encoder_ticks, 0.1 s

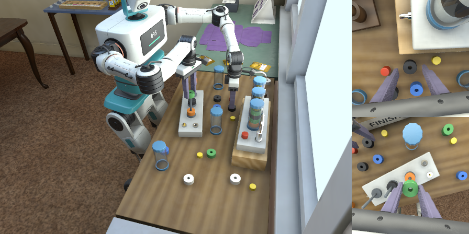R joints 97 24 -91 118 -84 88 -72, 340 -48 180, 0 0 -100, -25 -97 0, 41. L joints 89 25 -107 84 -89 73 -105, 502 117 51, 0 0 -100, 27 -96 0, 64. Torso joints 348. Base. Camera 795 -985 946, -38 65 -66, 89 45 -7
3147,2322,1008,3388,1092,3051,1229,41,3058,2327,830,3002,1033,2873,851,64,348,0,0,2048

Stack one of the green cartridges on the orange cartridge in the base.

3142,2322,1003,3387,1085,3048,1227,31,3055,2326,830,3000,1031,2871,851,64,348,0,0,2048
